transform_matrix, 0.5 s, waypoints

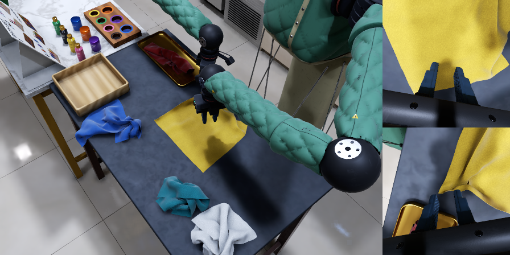R 434 -93 76, 3 1 -100, 70 71 3, 27. L 541 90 95, 1 0 -100, -96 28 -1, 28. Base. Camera 992 712 1104, -30 -50 -81, -86 51 0
right matrix: -0.708 0.705 0.033 0.434 0.706 0.709 0.008 -0.093 -0.018 0.029 -0.999 0.076; gripper: 0.027
left matrix: -0.276 -0.961 0.012 0.541 -0.961 0.276 -0.001 0.090 -0.003 -0.011 -1.000 0.095; gripper: 0.028
base: 0.000 0.000 0.000

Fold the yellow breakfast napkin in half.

right matrix: -0.434 0.900 0.036 0.435 0.901 0.434 0.004 -0.097 -0.012 0.034 -0.999 0.065
left matrix: 0.292 -0.956 0.024 0.451 -0.956 -0.291 0.021 0.119 -0.013 -0.029 -0.999 0.083
